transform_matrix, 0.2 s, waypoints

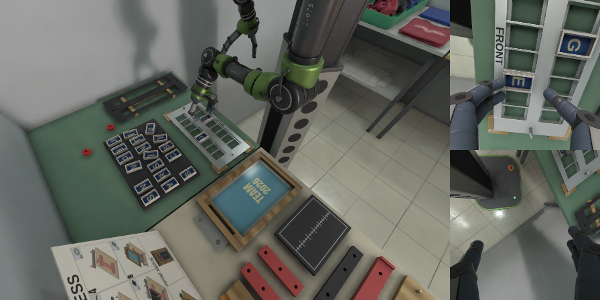R 79 -221 1037, 22 0 -98, 98 0 22, 126, tips 0 -75 146, 12 74 147, -12 74 147. L 282 -10 892, 0 -1 -100, 85 53 0, 58, tips 0 37 145, 12 -38 146, -12 -37 146. Base. Camera 336 647 1534, -14 -57 -81, -98 19 4
right matrix: 0.000 0.976 0.218 0.079 1.000 -0.001 0.000 -0.221 0.001 0.218 -0.976 1.037; gripper: 0.126; thumb: 0.000 -0.075 0.146; index: 0.012 0.074 0.147; middle: -0.012 0.074 0.147
left matrix: -0.534 0.846 0.000 0.282 0.846 0.534 -0.005 -0.010 -0.004 -0.003 -1.000 0.892; gripper: 0.058; thumb: 0.000 0.037 0.145; index: 0.012 -0.038 0.146; middle: -0.012 -0.037 0.146
base: 0.000 0.000 0.000

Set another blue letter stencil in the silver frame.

right matrix: 0.002 0.974 0.226 0.080 1.000 -0.002 0.000 -0.222 0.001 0.226 -0.974 1.037
left matrix: -0.863 0.505 -0.001 0.402 0.505 0.863 0.002 0.002 0.001 0.001 -1.000 0.904; thumb: 0.000 0.038 0.145
base: 0.000 0.000 -0.001
